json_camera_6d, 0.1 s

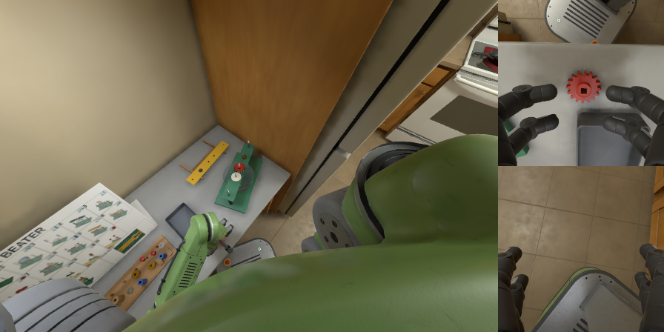R 313 692 865, 37 69 62, -49 71 -50, 126, tips 18 -74 147, 18 74 147, -18 74 147, -18 -74 147. L -128 304 697, 0 50 86, -65 66 -38, 47, tips 18 32 131, 18 -31 130, -18 -32 130, -18 32 130. Base. Head -20 60. Camera 1661, 0 -50 -87
{"right": {"position": [0.313, 0.692, 0.865], "rotation": [0.786, 0.120, -0.606, -0.495, 0.710, -0.501], "gripper": 0.126, "thumb": [0.018, -0.074, 0.147], "index": [0.018, 0.074, 0.147], "middle": [-0.018, 0.074, 0.147], "ring": [-0.018, -0.074, 0.147]}, "left": {"position": [-0.128, 0.304, 0.697], "rotation": [0.760, 0.561, -0.329, -0.650, 0.658, -0.380], "gripper": 0.047, "thumb": [0.018, 0.032, 0.131], "index": [0.018, -0.031, 0.130], "middle": [-0.018, -0.032, 0.130], "ring": [-0.018, 0.032, 0.130]}, "base": [0.000, 0.000, 0.000], "head": [-0.348, 1.048]}

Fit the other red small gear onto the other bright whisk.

{"right": {"position": [0.313, 0.692, 0.865], "rotation": [0.786, 0.119, -0.606, -0.495, 0.709, -0.503], "gripper": 0.126, "thumb": [0.018, -0.074, 0.147], "index": [0.018, 0.074, 0.147], "middle": [-0.018, 0.074, 0.147], "ring": [-0.018, -0.074, 0.147]}, "left": {"position": [-0.128, 0.313, 0.711], "rotation": [0.766, 0.555, -0.325, -0.643, 0.663, -0.383], "gripper": 0.047, "thumb": [0.018, 0.032, 0.131], "index": [0.018, -0.031, 0.130], "middle": [-0.018, -0.032, 0.130], "ring": [-0.018, 0.031, 0.130]}, "base": [0.000, 0.000, 0.000], "head": [-0.348, 1.048]}
